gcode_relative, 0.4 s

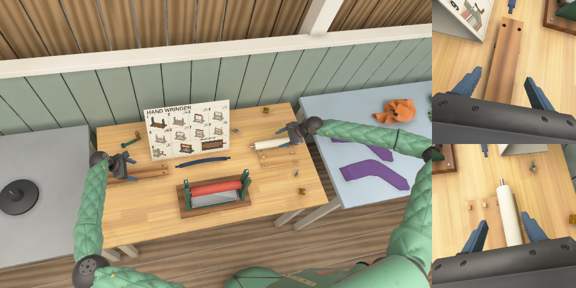R 797 -212 131, 21 51 -83, 98 -6 20, 63. L 825 545 66, -4 -59 -80, -100 6 0, 82. Base. Camera 222 437 1462, 42 -21 -89, -27 -96 10

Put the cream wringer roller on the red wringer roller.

T1 G91 G1 X8.5 Y-10.2 Z-31.4
T2 G91 G1 X0.1 Y0.3 Z-0.3
